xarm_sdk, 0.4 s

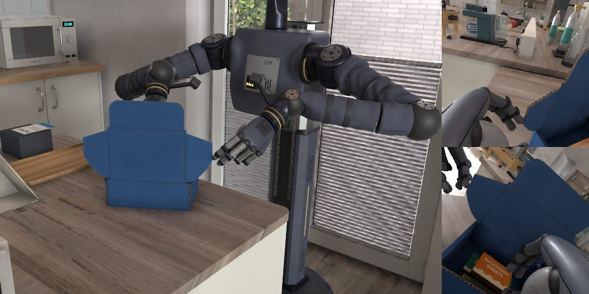R 548 -24 991, 17 13 -98, 81 55 22, 21, tips 15 29 125, 23 64 126, 6 65 125, -10 40 66, -21 40 59. L 527 178 1007, 40 -61 -69, -87 -48 -8, 24, tips 15 -27 124, 24 -67 125, 6 -65 125, -10 -40 66, -22 -39 59. Base. Camera 1328 833 1379, -73 -60 -32, -64 77 2
right.set_servo_cartesian([548.5, -23.8, 991.3, 167.4, -0.5, 124.4])
right.set_gripper_position(184)
right.move_thumb(15.1, 28.9, 124.6)
right.move_index(23.5, 64.4, 125.6)
right.move_middle(6.3, 64.9, 125.4)
right.move_ring(-9.9, 40.5, 66.3)
right.move_little(-21.3, 39.5, 59.2)
left.set_servo_cartesian([526.7, 178.1, 1006.9, -173.7, -46.3, -65.6])
left.set_gripper_position(213)
left.move_thumb(15.0, -26.9, 124.1)
left.move_index(23.7, -66.6, 125.4)
left.move_middle(5.8, -65.3, 125.3)
left.move_ring(-9.8, -39.8, 66.1)
left.move_little(-21.5, -39.2, 59.3)
base.move(0.0, 0.0, 0.0)

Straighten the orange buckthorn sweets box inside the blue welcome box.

right.set_servo_cartesian([566.2, -83.3, 1008.8, 170.4, -11.5, 118.8])
right.set_gripper_position(200)
right.move_thumb(15.2, 28.7, 124.5)
right.move_index(23.5, 65.4, 125.7)
right.move_middle(6.6, 65.8, 125.4)
right.move_ring(-9.5, 40.5, 66.2)
right.move_little(-20.8, 39.5, 58.7)
left.set_servo_cartesian([534.5, 152.7, 997.7, -166.9, -34.8, -82.4])
left.set_gripper_position(92)
left.move_thumb(15.5, -32.8, 123.3)
left.move_index(23.7, -62.9, 125.1)
left.move_middle(5.8, -62.5, 124.4)
left.move_ring(-9.7, -40.1, 63.5)
left.move_little(-20.6, -39.2, 56.3)
